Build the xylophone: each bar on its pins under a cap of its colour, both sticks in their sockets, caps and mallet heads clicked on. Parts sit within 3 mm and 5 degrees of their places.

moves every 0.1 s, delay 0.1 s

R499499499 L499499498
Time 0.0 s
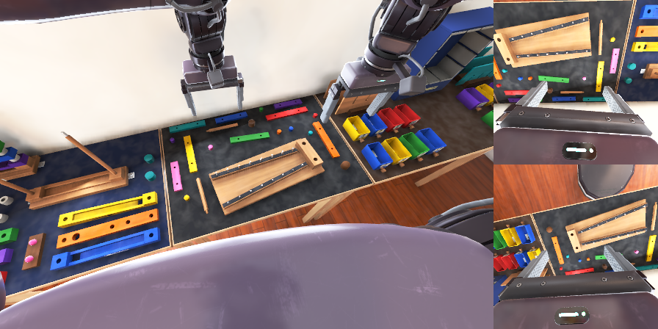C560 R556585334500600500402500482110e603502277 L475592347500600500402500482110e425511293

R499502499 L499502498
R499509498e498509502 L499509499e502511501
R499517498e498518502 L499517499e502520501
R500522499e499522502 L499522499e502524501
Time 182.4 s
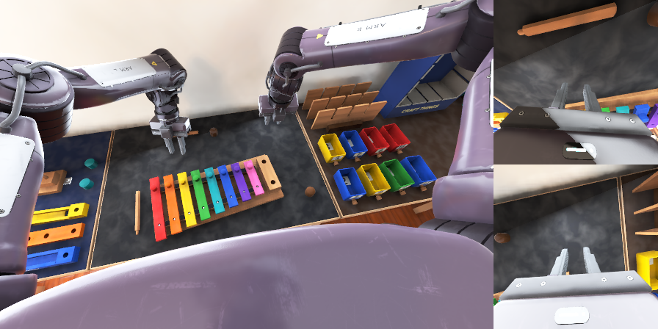C560 R518627367498597525600500509029e576526315 L435641344502594467600500506030e420543300

L502499499494461499500e497511500
L501497505495461498500e494508498
L500500509496461497500e490512497
L498499514496461497500e490512496
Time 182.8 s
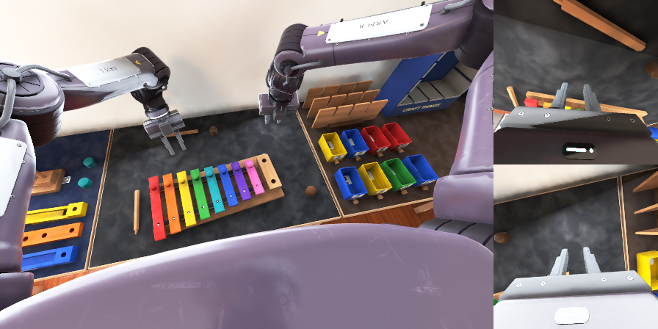C561 R518626367498597525600500509029e576525315 L435640346522591466584500555030e417544299

L498499519497461496500e490517496
L498498524497461496500e492518496
L495499527498461495500e491519495
L495499529499462495500e489519494
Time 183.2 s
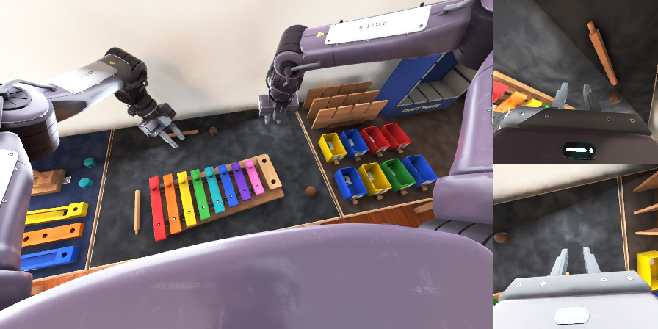C560 R518626367498597525600500509029e576525315 L434640356544588482538500593030e411549297

L494499529499464495500
L495499526500469496500
L496498518501479498500
L498499508501489499500
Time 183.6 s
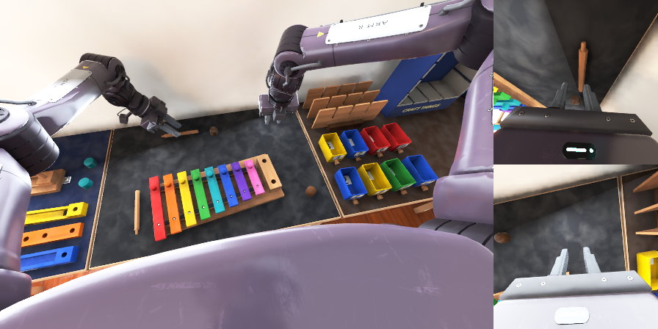C560 R518626367498597525600500509029e576525315 L432640370553585507486500599030e403557292

hold
L501499499
hold
hold
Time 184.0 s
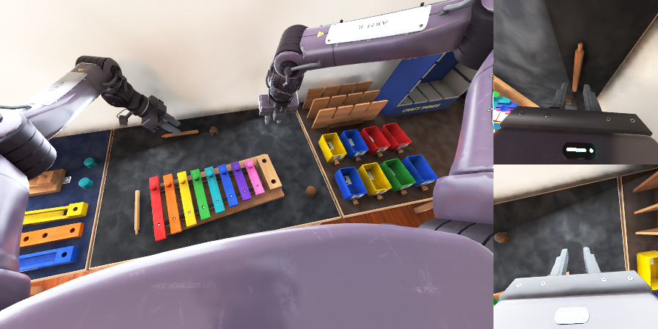C560 R518626367498597525600500509029e576525315 L431640371553584510482500598030e403558292

hold
hold
L502498497
L503498497
hold
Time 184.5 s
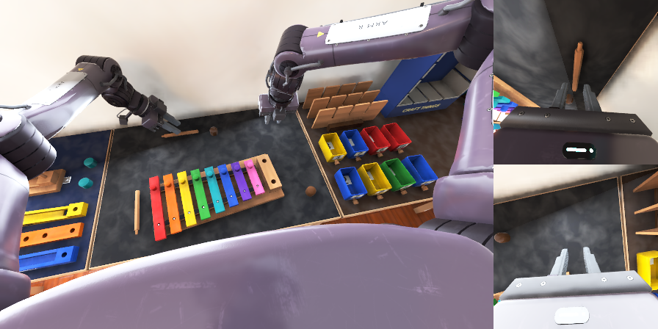C560 R518626367498597525600500509029e576525315 L432639371553584510482500598030e402558292

hold
hold
L501504497
L500508497
L500513497
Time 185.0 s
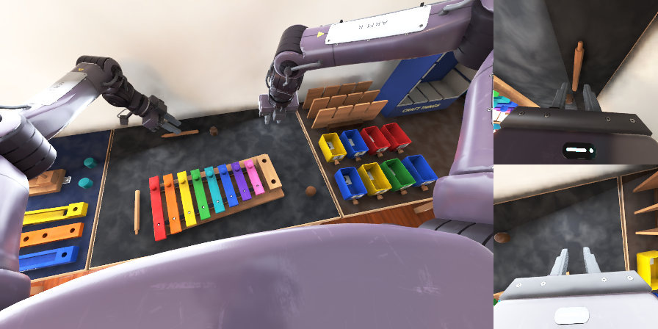C560 R518626367498597525600500509029e576525315 L432641371553584510482500598030e403559292

L501515497500500499470
L501513497
L501507498
L501503497
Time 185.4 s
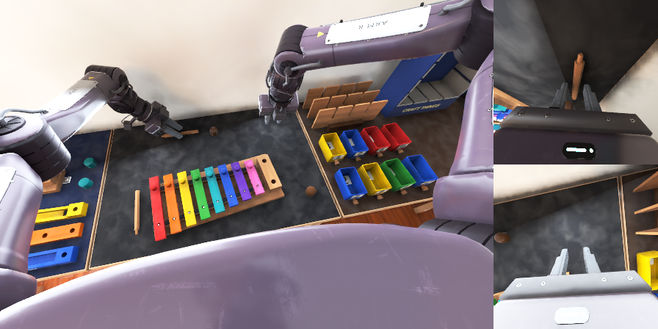C561 R518626367498597525600500509029e576525315 L432647371554584509482500598026e407562293

hold
hold
hold
hold
L501491496500500501500
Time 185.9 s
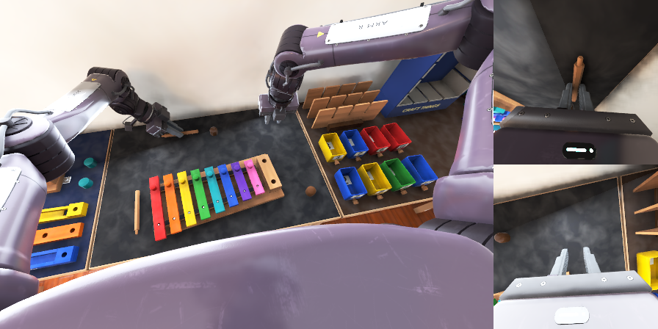C560 R518626367498597525600500509029e576525315 L432647371554584510482500598013e407562293

L503481495500501502500
L509467491499506505500
L517457486499513509500
L528451480500520516500e505460508
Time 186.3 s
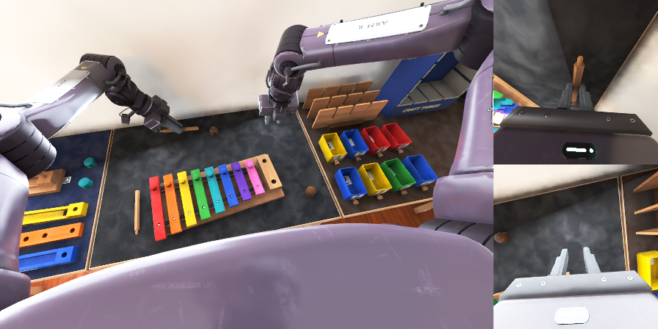C561 R518626367498597525600500509029e577525315 L434637369549587506489500599013e403557292

Re496502502 L535454475501526521500e516447510
L537464474503529524500e526446511
L537477474505530524500e535453510
L537488477508530523500e537462508
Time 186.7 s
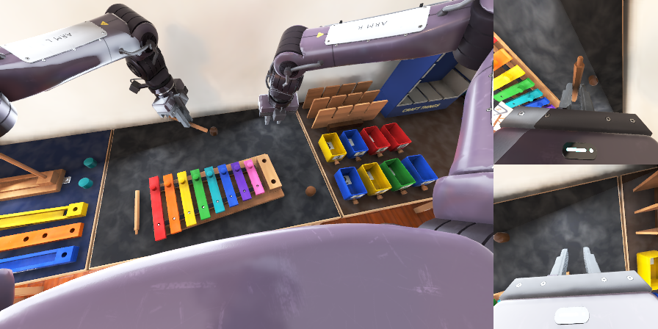C560 R518626367498597525600500509029e576525315 L451619358514599496535499594013e410531295

L537497478511530522500e537474507
L538499480513530520500
L539498481515529518500
L541498481518529516500
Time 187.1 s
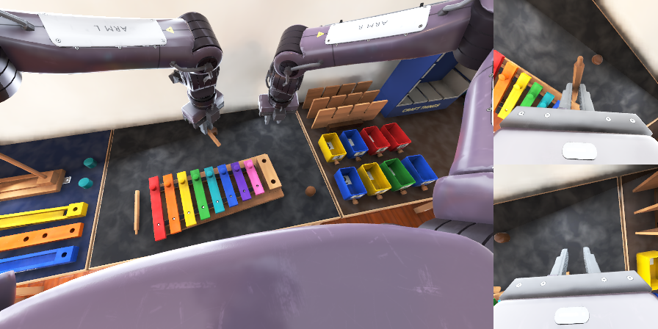C560 R518626367498597525600500509029e576525315 L468618350484597516573500568013e424521297

L542497482520530513500
L543497483521530511500
L544497483522530509500
L546497482523530506500
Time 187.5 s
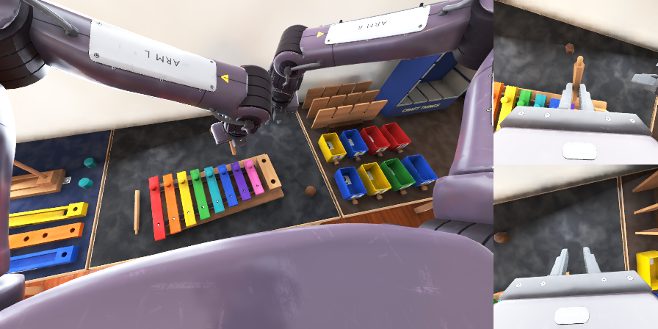C560 R517626367498597525600500509029e576525315 L487617342484583554596500528013e440516296

L546496482524529503500e533504499
L543499483522527501500e522517504
L538502485519524499500e509528509
L525502490513516498500e501524508
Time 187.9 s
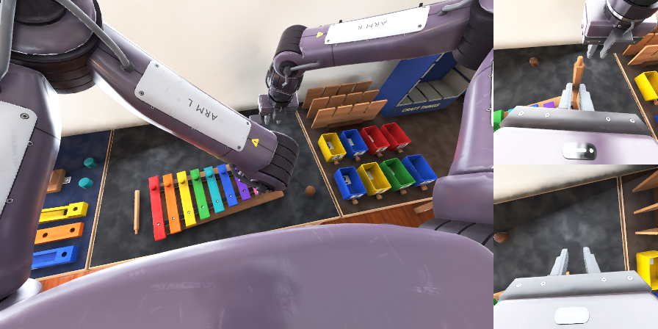C560 R517626368498597525600500509029e575525316 L506617335510560579599500487013e450522298

R499499499 L512500494507508499500e499513504
L504499496503503499500e498506502
hold
hold
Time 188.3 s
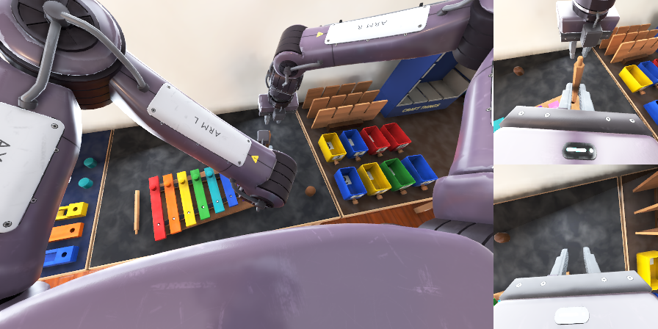C560 R517626367498597525600500509029e575525315 L510617333517555582598500480013e450526299

hold
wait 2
L500499499
L499499500
L498500501
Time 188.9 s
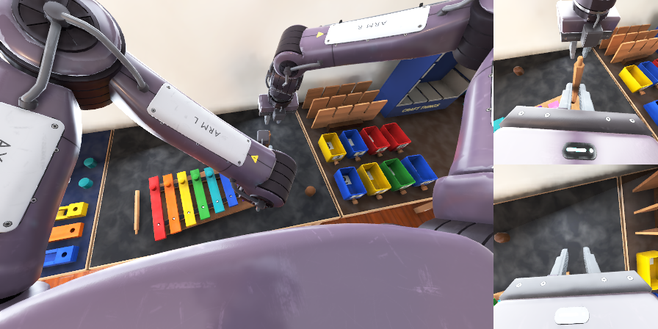C560 R517626367498597525600500509029e575525315 L510617334517555582598500480013e450526299

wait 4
L499499498
hold
hold
L500501498e497506502
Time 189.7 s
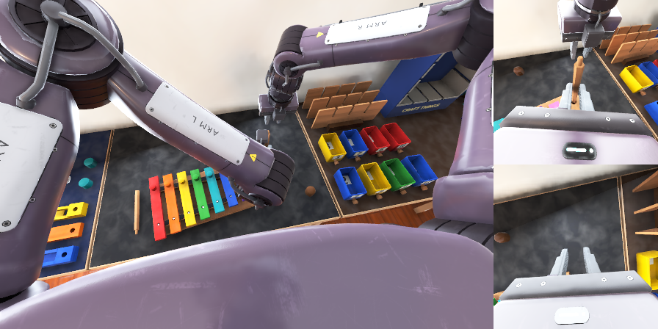C560 R517626367498597525600500509029e575525315 L509618334517555582598500480013e449526299

L500505497e496510503
L499508498e496511503
L499510498e496515504
L499512498e493517504
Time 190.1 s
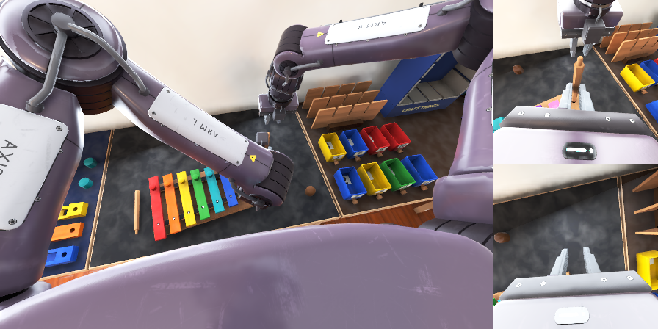C560 R517626367498597525600500509029e575525315 L509620334517555582598500480013e448529300

L499513498e492520505
L499513499e492518504
L499512499e495514503
L500509498e496510501
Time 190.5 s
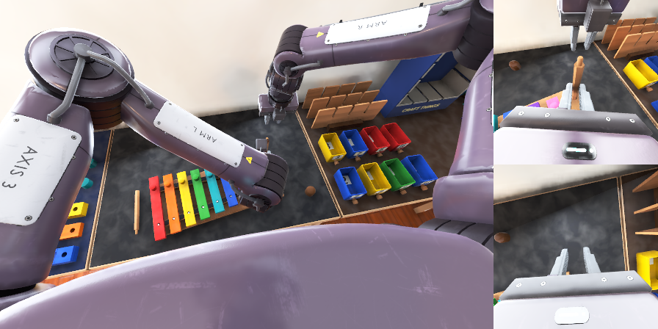C560 R517626367498597525600500509029e576525315 L509626334517555582598500480013e445539302

L500506498e496508502
Le496504501
hold
hold
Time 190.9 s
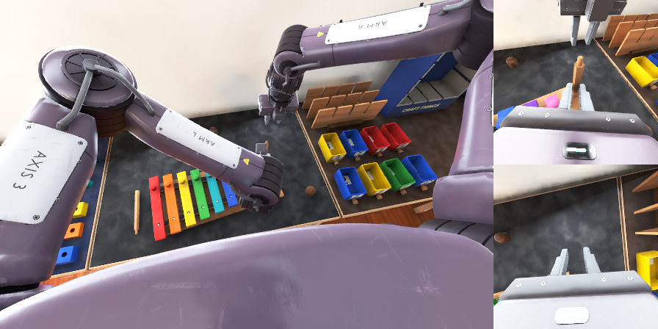C560 R517626367498597525600500509029e576525315 L509629334517554582598500480013e443542302

L499500498500500501513
hold
L499500498500500500500
hold
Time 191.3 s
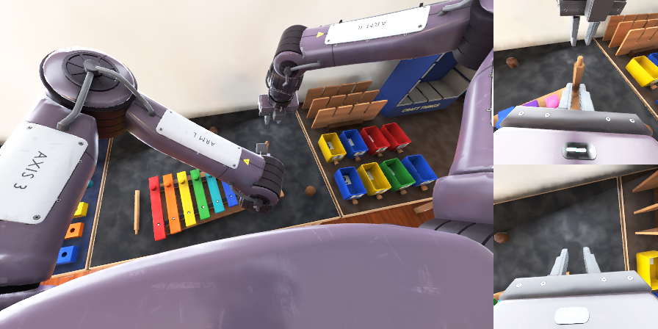C560 R517626367498597525600500509029e575525315 L509629334516554582598500480013e444542302

hold
hold
hold
hold
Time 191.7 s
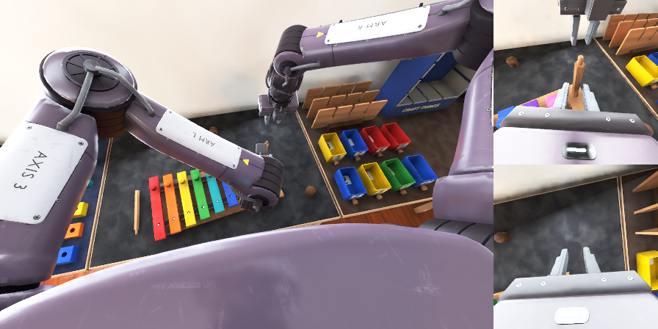C560 R517626367498597525600500509029e576525315 L509629334517554582598500480026e444542302

hold
hold
hold
hold
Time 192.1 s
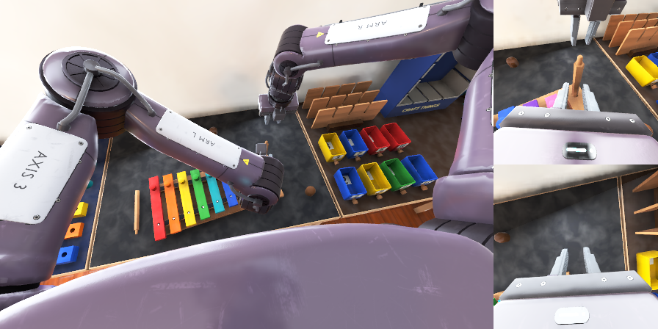C560 R517626367498597525600500509029e576525315 L509629334517554582598500480026e444542302

hold
hold
hold
hold
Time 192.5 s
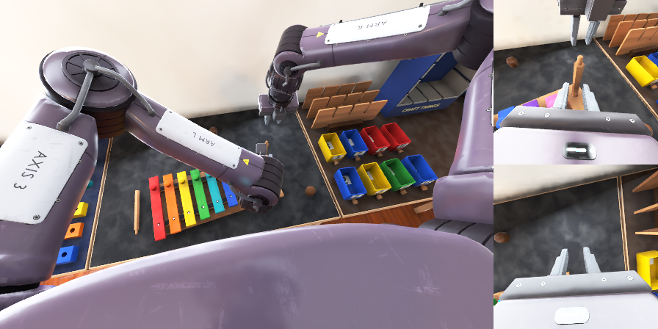C560 R517626367498597525600500509029e575525315 L509629334517554582598500480026e444542302

hold
hold
hold
L499494495e493505501
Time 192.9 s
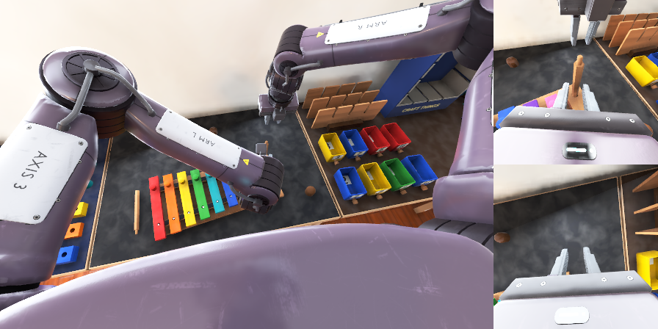C560 R517626367498597525600500509029e575525315 L509629334517554582598500480026e444542302

L497490490500500500504e485513501
L492493484499497500500e490523500
L490498482498495500500e505516499
L489500489497492500500e532477499
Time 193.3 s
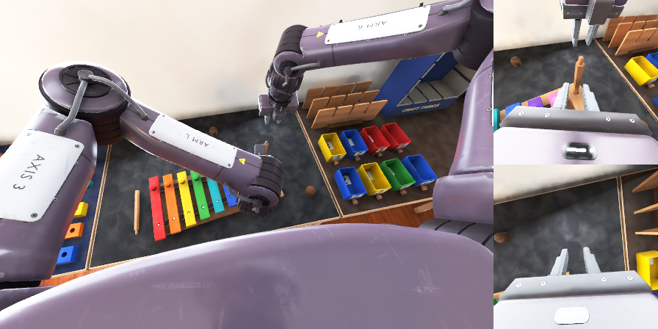C560 R517626367498597525600500509029e576525315 L508626330515555582598500482028e440548302

L484500499497489500500e535461497
L481499504496487501500e521472496
L481500504495487501500e512481496
L475500505494483500500e506484497
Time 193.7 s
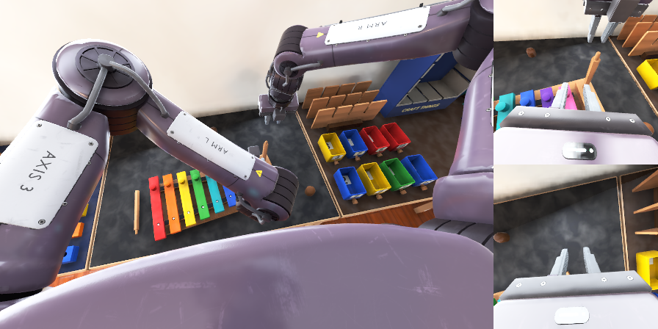C560 R517626368498597525600500509029e575525316 L501627329503560580600500497030e450538301

L464501507491473498500e502483497
L455502509488466497500e496480497
L454502507487464495500e493476496
L455501505488464494500e492475495
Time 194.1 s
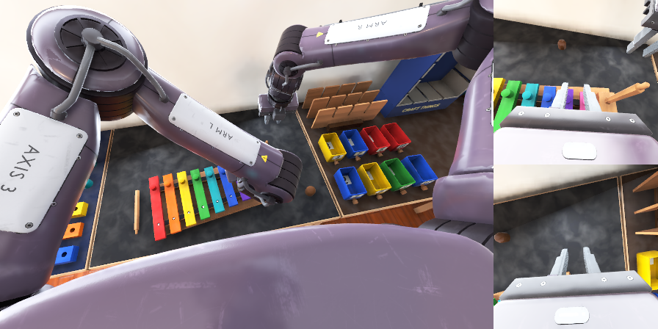C560 R517626368498597525600500509029e575525315 L484628333472572564591500541030e451527299

L457501503489464492500e482486499
L459501500490463490500e475493501
L460502497491463489500e473493500
L462501495493464488500e470494499
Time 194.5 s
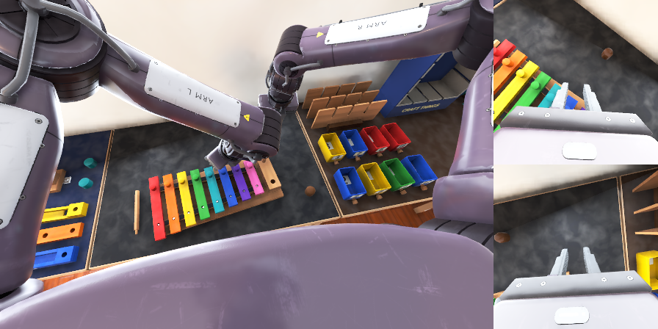C560 R517626367498597525600500509029e575525315 L468629334456583534561499579030e444522299

L464500492495464488500e461498498
L466501489497465487500e454504497
L468501487499464487500
L469501486501464487500
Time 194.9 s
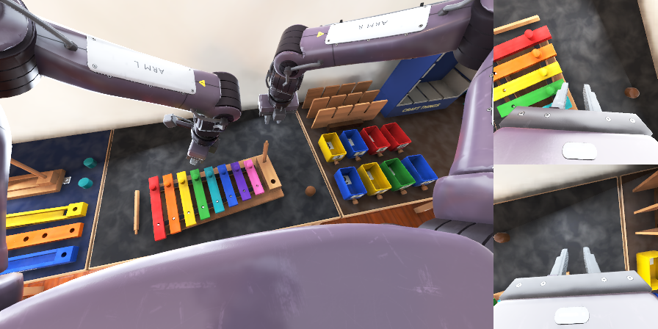C560 R517626367498597525600500509029e576525315 L452629332463593504510500599030e427520297

L470500484503465487500
L471500481504464488500
L472500479506464488500
L473500477508464489500
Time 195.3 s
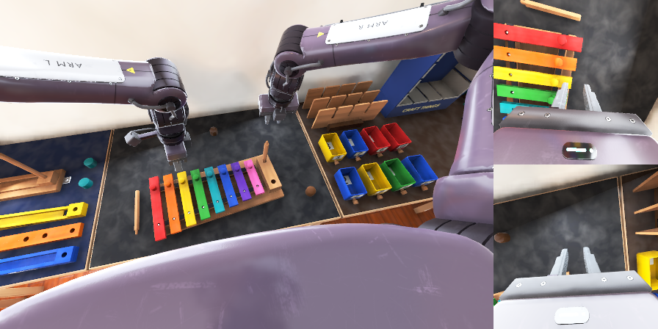C560 R518626367498597525600500509029e576525315 L438630324487599492449500586030e394525285

L473500476509464491500
L473499474510464492500
L473499473512464493500
L473499471512464495500
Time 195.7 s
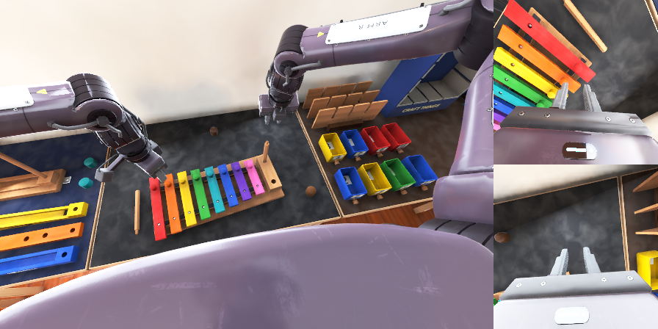C560 R518626367498597525600500509029e576525315 L426630314502600505412500547030e373532260

L473499469512464496500
L474500470512466498500
L475503472511469501500
L480510477509475501500
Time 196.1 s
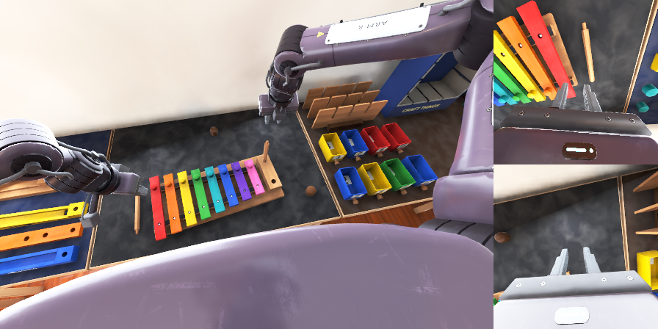C560 R518626368498597525600500509029e576525316 L415630303501597522400500501030e365539238

L489520486505485501500
L495524493502493501500
L498519498
L500511499
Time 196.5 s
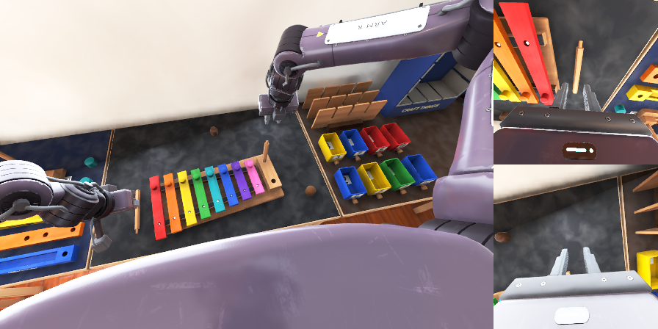C560 R518626368498597525600500509029e576525316 L409638296492595530403500474030e364545227

L501504499
hold
hold
hold
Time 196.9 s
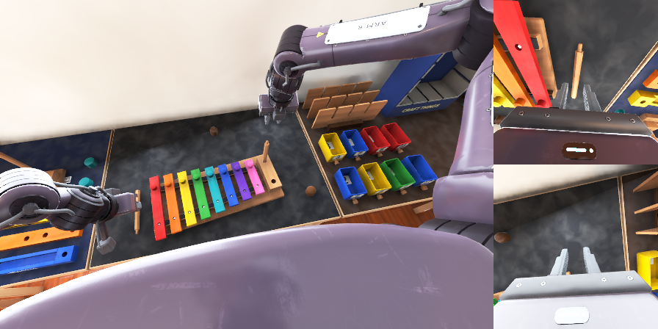C560 R518626368498597525600500509029e576525316 L409640296492595530403500474030e364545227

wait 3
L502499499
L502499500
hold
hold
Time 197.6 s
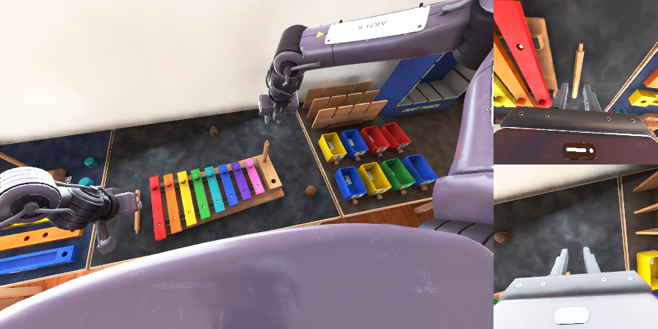C560 R518626368498597525600500509029e576525316 L409640296492595530403500475030e364545228

hold
L500503499e499503501
L500508500e500505503
L500513500e500505506
L500515500501501500470
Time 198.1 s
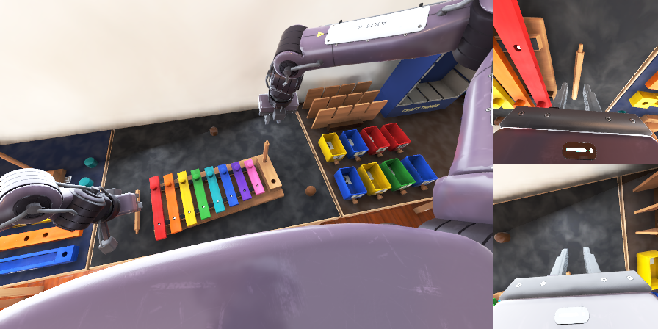C560 R518626368498597525600500509029e576525316 L409642296492595530403500475030e364547228

L500513500
L500508499
L501503499
hold
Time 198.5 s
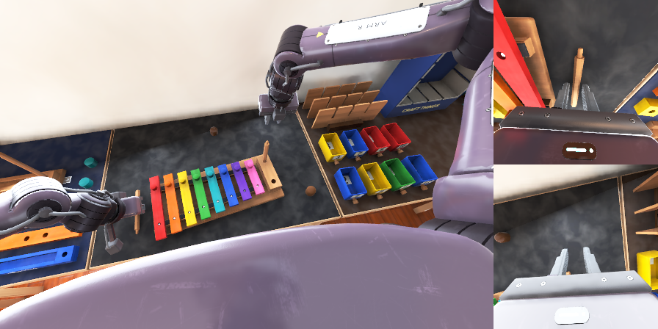C560 R518626368498597525600500509029e576525316 L409648297492595531403500475017e364548229

hold
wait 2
L501492499
L502481500499502500500
L507467502497508500500
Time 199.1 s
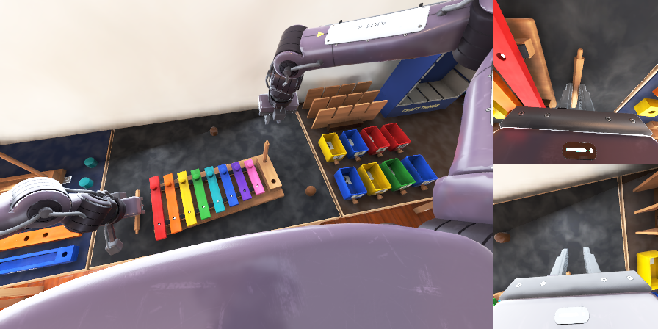C560 R518626368498597525600500509029e576525316 L409647296493595531403500476013e364548228

L513456505495515500500
L520452508492524500500
L525453511489531501500
L527463512487535502500e509475553
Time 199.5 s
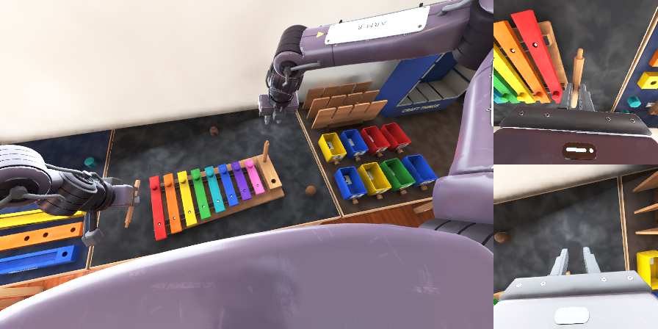C560 R518626368498597525600500509029e576525316 L416627300501597523400500504013e364542236

L528475511487537503500e515466556
L528486511488537505500e524459559
L526495511489537507500e532460559
L524499511491537508500e538469555
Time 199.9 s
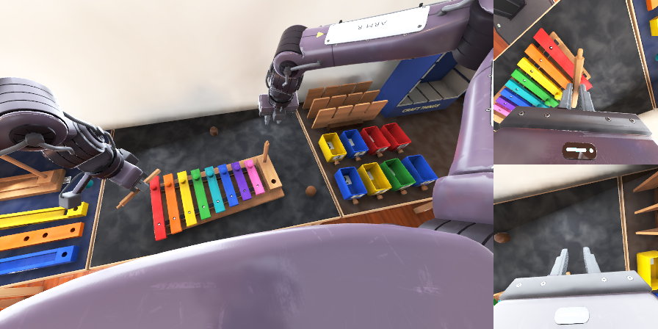C560 R518626368498597525600500509029e576525315 L427618304501600502418500557013e374526261

L524499510492536509500e544471550
L524499510494536510500e550474546
L524499510495537511500e553479540
L524499510496537512500e558477533
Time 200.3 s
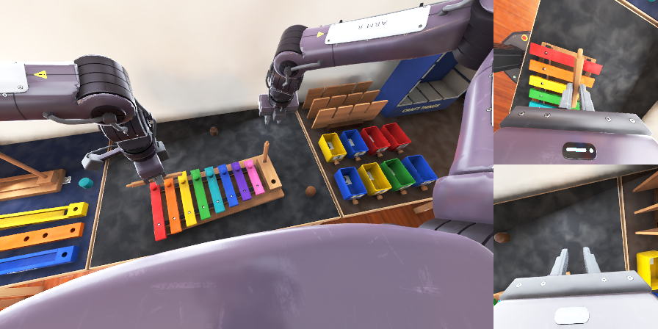C560 R518626367498597525600500509029e576525315 L436618309488599494455499589013e389517276

L524498511498536512500e559480526
L524498511500536512500e554487520
L524499510502536512500e550492515
L525498510504536512500
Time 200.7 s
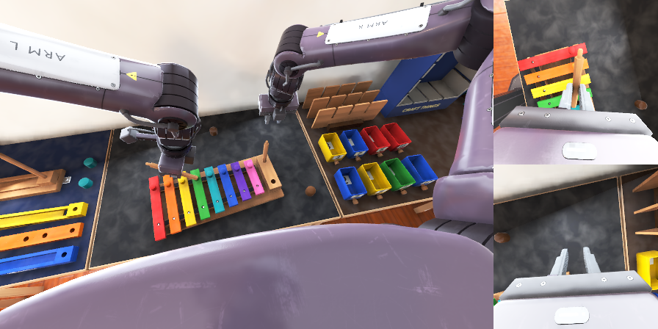C560 R518626367498597525600500509029e576525315 L448617314466594506517500599013e419507289

L525498509505537511500
L526498509507537510500
L528498508508536509500
L530498507509536508500e534494497
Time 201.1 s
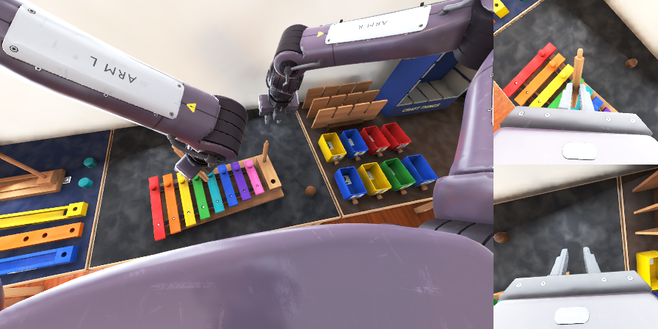C560 R518626367498597525600500509029e576525315 L458617319461587531562500579013e433505291

L530498506511536507500e528496497
L531497505512536505500e518501500
L533497503512536503500e509503502
L534498502512537502500e496510507
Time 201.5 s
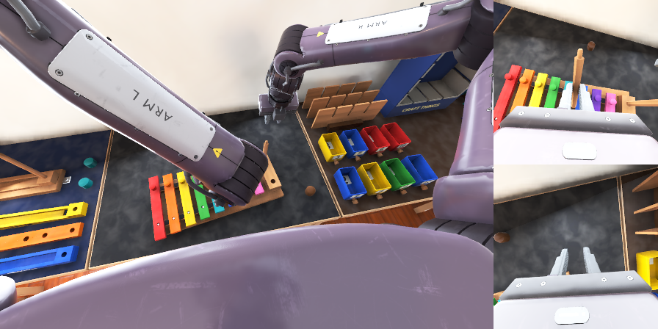C560 R517626368498597525600500509029e575525316 L474616322482574565596500527013e446505290

L534498500512536501500e478517512
L528497498510529499500e474511508
L522497498508523497500e479499500
L520498497507520497500e478493497
